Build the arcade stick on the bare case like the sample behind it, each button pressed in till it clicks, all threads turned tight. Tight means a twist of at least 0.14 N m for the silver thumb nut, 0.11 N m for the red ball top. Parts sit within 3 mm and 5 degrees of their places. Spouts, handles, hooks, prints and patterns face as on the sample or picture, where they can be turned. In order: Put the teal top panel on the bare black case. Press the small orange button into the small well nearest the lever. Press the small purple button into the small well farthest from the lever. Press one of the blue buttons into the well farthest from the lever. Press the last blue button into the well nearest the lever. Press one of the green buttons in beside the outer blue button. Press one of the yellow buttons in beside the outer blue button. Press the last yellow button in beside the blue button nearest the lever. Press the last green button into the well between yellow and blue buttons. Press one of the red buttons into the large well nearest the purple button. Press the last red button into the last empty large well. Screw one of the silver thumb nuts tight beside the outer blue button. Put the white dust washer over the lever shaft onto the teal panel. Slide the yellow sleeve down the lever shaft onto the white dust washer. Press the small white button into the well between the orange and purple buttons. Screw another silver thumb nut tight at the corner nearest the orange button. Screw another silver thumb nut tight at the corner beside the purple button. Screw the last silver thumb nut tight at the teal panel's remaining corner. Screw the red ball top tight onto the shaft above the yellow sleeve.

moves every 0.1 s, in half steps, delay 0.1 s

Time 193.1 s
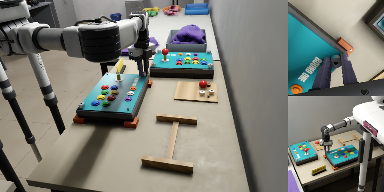C532 R491606467500600500581500558019e471540379

R500500503500610500500
R500500503499612499500e501502501
R500500503500612497500
R500500503500610497500
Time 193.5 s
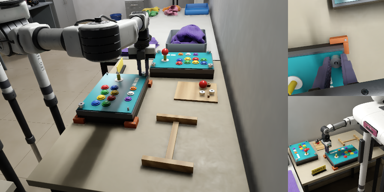C532 R491606467500600500598500479019e471539380

R500500500500610497500
R501500501500612497500
R501500501500612497500e500500500
R500500503500610497500
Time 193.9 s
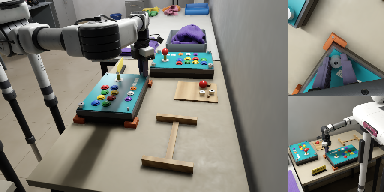C532 R491606467500600500550500414019e471539379

R500500503500610497500
R500500503500612497500
R500500500500612497500e500500500
R500500500501610499500
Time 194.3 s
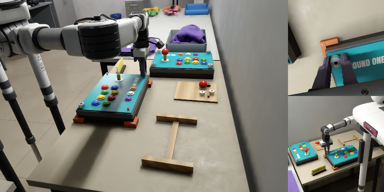C532 R491606467500600500470500405019e471538379

R501500501500610500500
R500500503500612500500
R500500503500612497500e501502501
R500500500500594497500
